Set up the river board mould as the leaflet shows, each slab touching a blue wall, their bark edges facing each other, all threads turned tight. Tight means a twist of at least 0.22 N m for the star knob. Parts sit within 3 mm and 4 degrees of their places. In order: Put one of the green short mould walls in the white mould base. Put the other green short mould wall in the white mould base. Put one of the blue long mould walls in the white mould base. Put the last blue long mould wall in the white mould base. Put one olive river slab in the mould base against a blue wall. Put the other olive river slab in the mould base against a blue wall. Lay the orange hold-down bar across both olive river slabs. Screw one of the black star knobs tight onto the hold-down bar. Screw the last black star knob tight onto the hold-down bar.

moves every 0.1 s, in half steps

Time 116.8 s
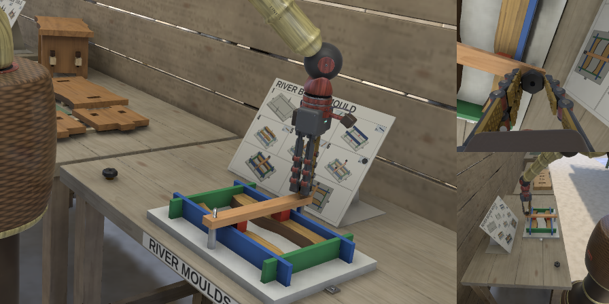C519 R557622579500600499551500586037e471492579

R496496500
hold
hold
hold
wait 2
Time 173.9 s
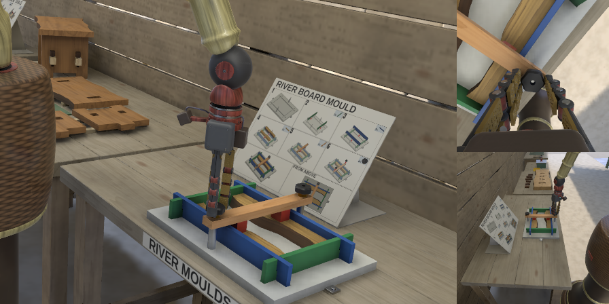C519 R507623539500600500468500405037e454465554

R502496496498614498500
R502496496498614498500
R500496496500616498500
R500496496500616498500
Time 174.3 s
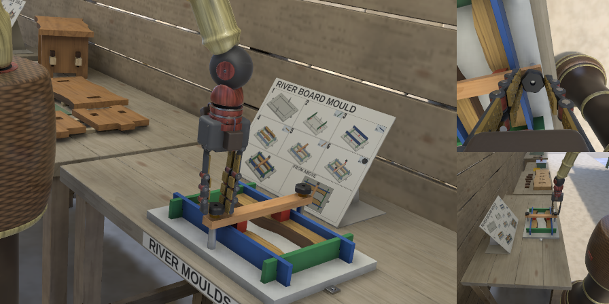C519 R507623539500600500408500461037e454465554

R500496494498614498500
R498496494498614498500
R498496494498614500500
R498494494498614500500
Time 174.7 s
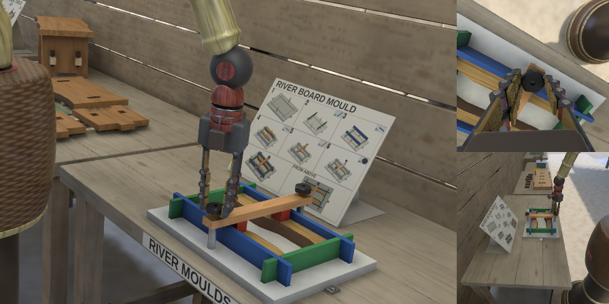C519 R507623539500600501409500542037e454465554

R498494496498614500500
R498494496498614500500
R496494496498612500511
R496494496498606500500
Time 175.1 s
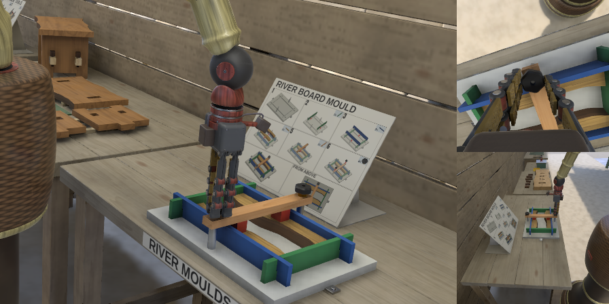C519 R508623539500600501469500595037e453465554

R496494496498594500500
R496494496498558500500
R498496498498514500500
R498498502500456500500
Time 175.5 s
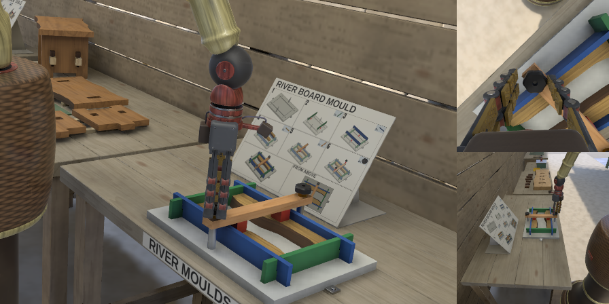C519 R507622538500600500502500600048e453465554

R498498502500410500500
R498496500500390500500
R496496500500386500500
R496496500500386500500
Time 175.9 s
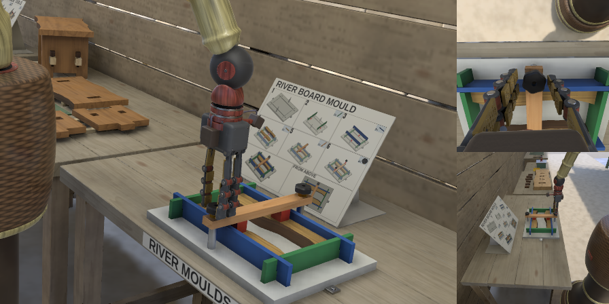C519 R507623538500600500427500569048e453465555

R496496500500386500500
R498496500500386500500
R498496500500386500500
R496496500500386500500
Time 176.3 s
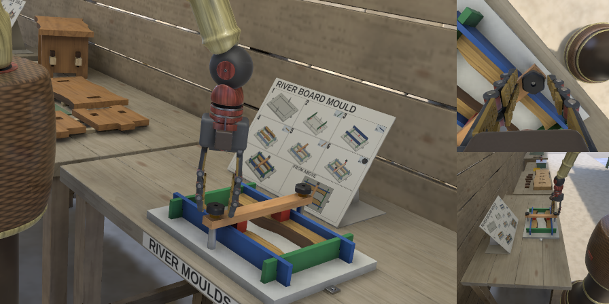C519 R508623538500600499400500492048e453465555

R496496500500386500500
R496498500500388500500
R498498500500388500500
R498496500500386500500
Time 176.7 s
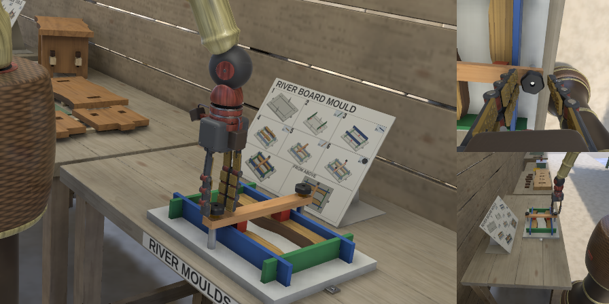C519 R507623539501600499431500428048e453465555

R496496500500386500500
R496496500500386500500
R496496500500386502500
R498496498500386500500
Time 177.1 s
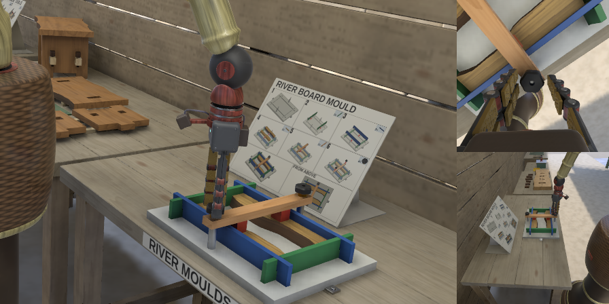C519 R507623539500600500518500402048e453465555

R498496500500386500500
R498496500500386500500
R498496500500386500500
R496498500500386500500
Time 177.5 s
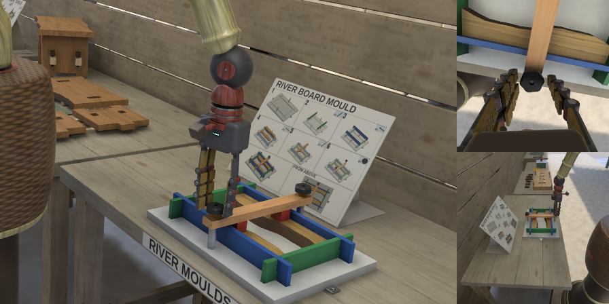C519 R507623538500600500585500448048e453465555

R496496500500386500500
R498496500500386500500
R498496500500388500500
R498496500500388500500
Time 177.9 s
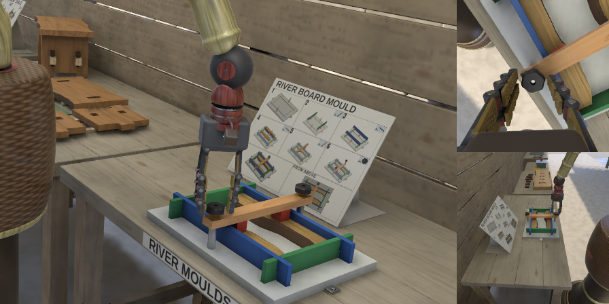C519 R507623538500600500596500528048e453466555

R498496500500388500485
R498496500500392500500
R496496500502404500500
R498496500502442500500
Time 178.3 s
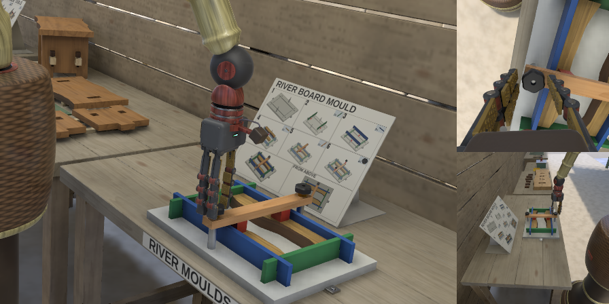C519 R507623539500600500558500582048e453466555

R498496500500478498500
hold
hold
R494496498
hold
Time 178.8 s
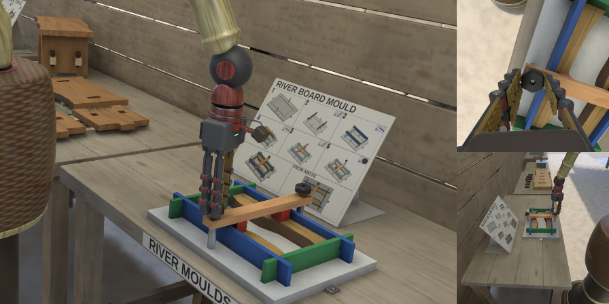C519 R508623539501600500549500587038e453465555

R494496498500502500495
hold
hold
R494496498500546500500
R494496498500594500500
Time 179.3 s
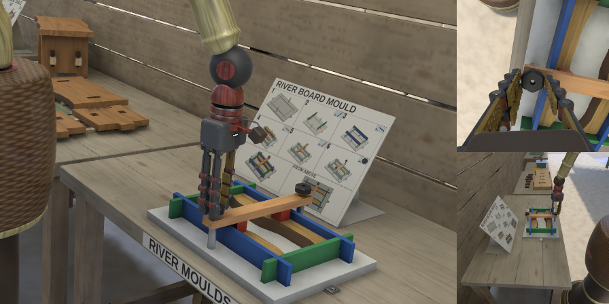C519 R508623539501600499567500574037e453465555

R494496498500614500500
R496496498500616500500
R496496500500616500500
R496496500500616500500
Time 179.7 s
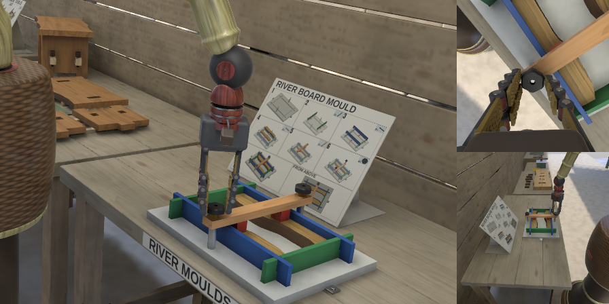C519 R507623538500600499600500499037e453466555

R498496500500614500500
R498496500500614500500
R498496500500614498500
R500496500500614498500
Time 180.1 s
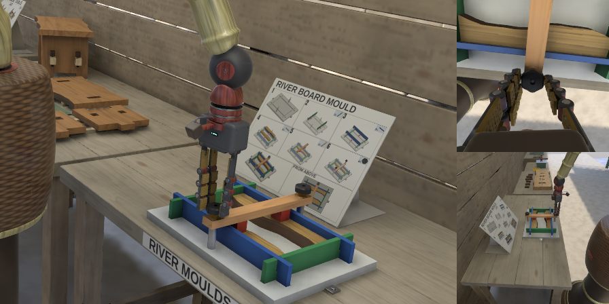C519 R507623539500600500574500433037e453466555

R500496500500614498500
R500496500500614498500
R500496498500614498500
R502496498500614498500
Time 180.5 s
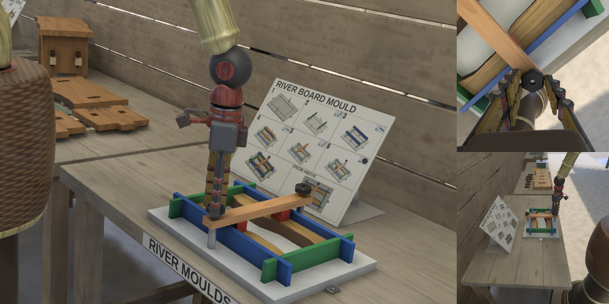C519 R507623539500600500489500401037e453466555

R502496498500614498500
R502496496498614498500
R502494496498614498500
R500494496500614498500
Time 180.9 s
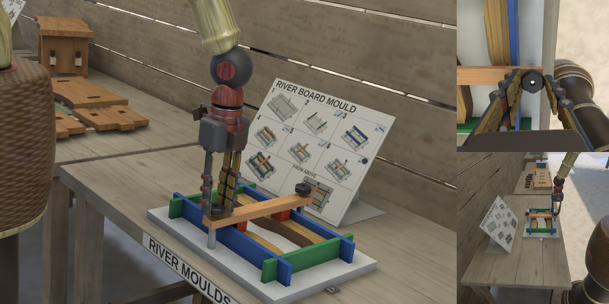C519 R507623539500600500426500433037e453466555

R500494496500614498500
R500494496498614498500
R500494496498614498500
R500494496498614498500
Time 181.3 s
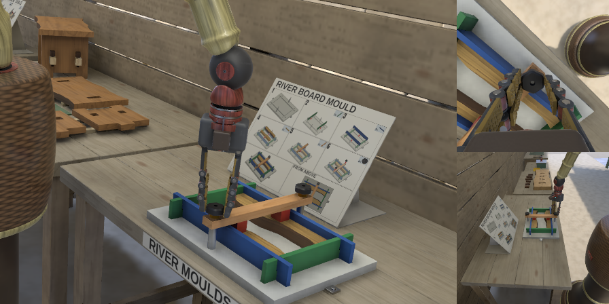C519 R507623539500600500402500521037e452466555

R500494496498614500500
R498494496498614500500
R498494496498614498500
R498494496498614498511
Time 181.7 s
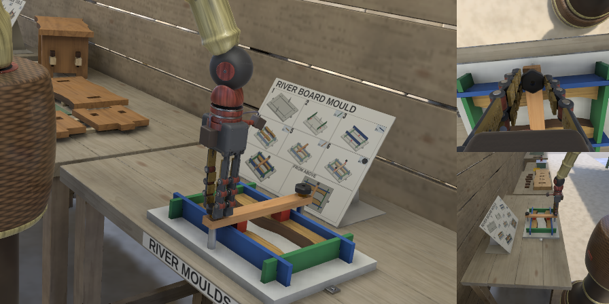C519 R507623539500600500450500587037e452466555

R498494496498610500500
R498494496498596500500
R498494496498560498500
R498494496498516498500
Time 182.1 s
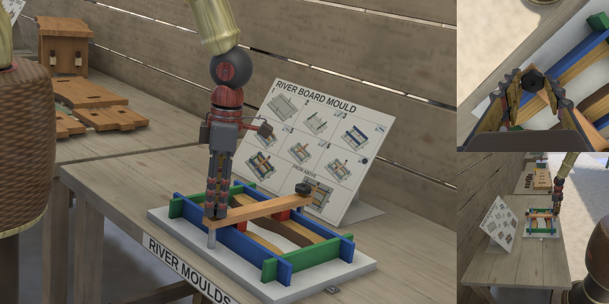C519 R507623539500600500504500600039e452466555

R498494496498456500500
R496496498500410500500
R496496502500390500500
R496496502500386500500
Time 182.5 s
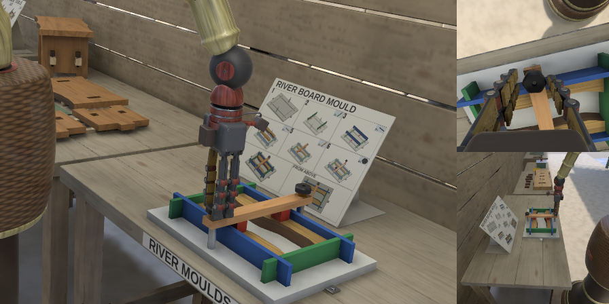C519 R507623538500600500444500583048e452466555

R498496502500386500500
R496496500500386500500
R496496498500386500500
R496496498500386500500
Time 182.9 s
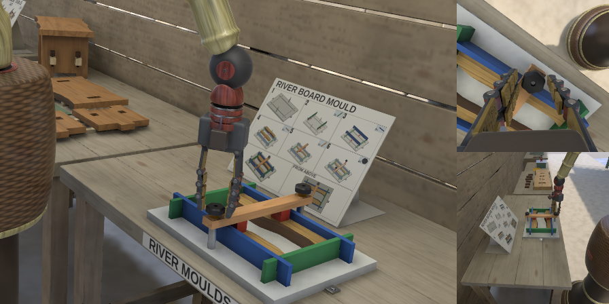C519 R507623538500600500401500513048e452466555

R498496500500386500500
R498496500500388500500
R498496500500388500500
R496498500500386500500
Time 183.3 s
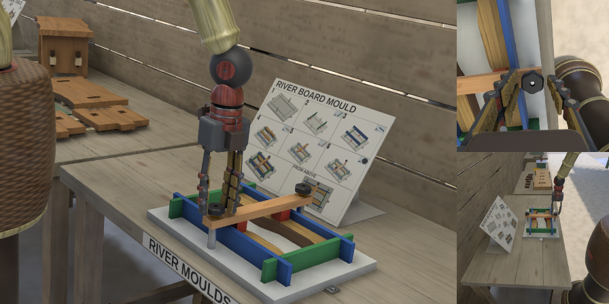C519 R507623538500600500417500444048e452466555

R498496500500386500500
R498496500500386500500
R498496500500386500500
R496496500500386500500
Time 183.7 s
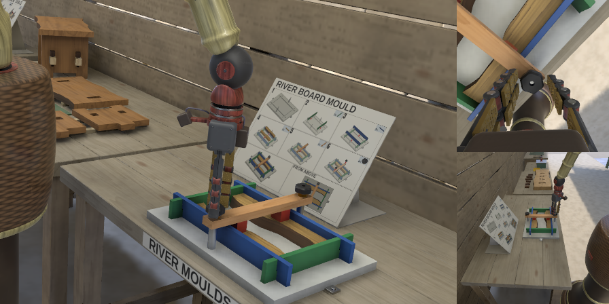C519 R507623539500600500497500400048e452466555

R496496500500386500500
R498496500500386500500
R498498500500386500500
R498496500500386500500
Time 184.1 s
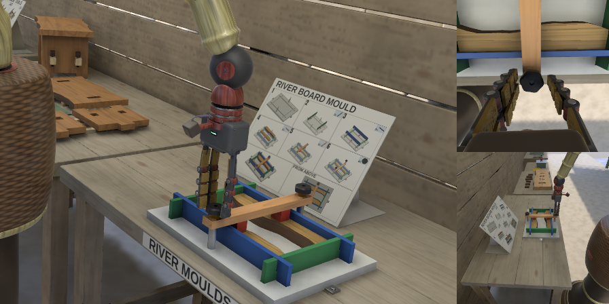C519 R507623539500600500572500431048e452466555

R496496500500386500500
R496496500500388500485
R496498500500390500500
R498496500500400500500
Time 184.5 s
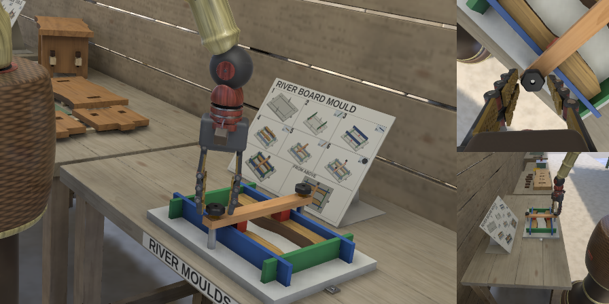C519 R507623538500600500600500505045e452466555

R498496500500436500500
hold
hold
hold
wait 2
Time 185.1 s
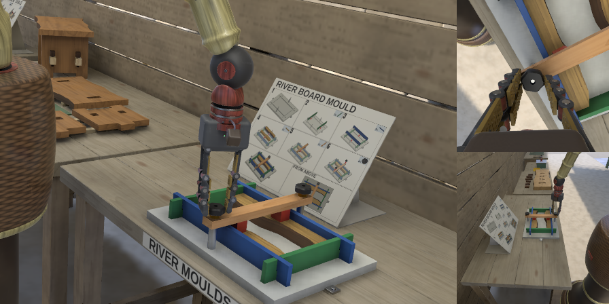C519 R507623538500600500597500524037e452466555

R496496500500546498500
R496496500500592498500
R498496500500612498500
R498496500500614500500
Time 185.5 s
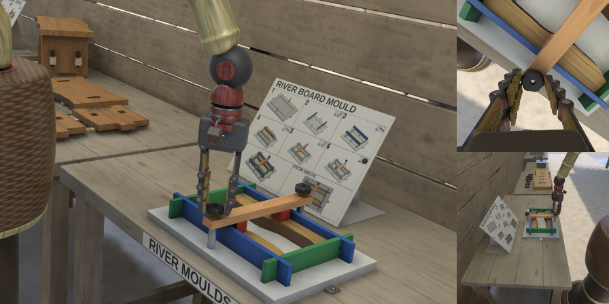C519 R507623539500600500596500471037e452466555

R498496500500614498500
R500496500500614498500
R500496498500614498500
R500496498500614498500
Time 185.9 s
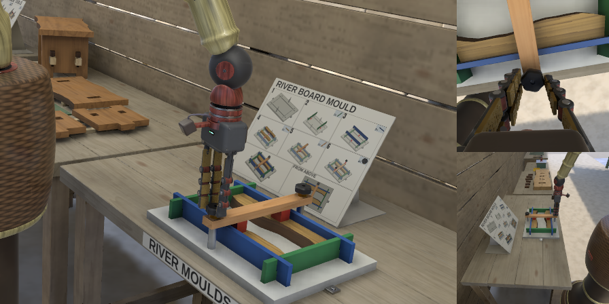C519 R507623539500600500543500410037e452466555

R500496498500614498500
R502496498500614500500
R502496498498614500500
R502496496498614498500
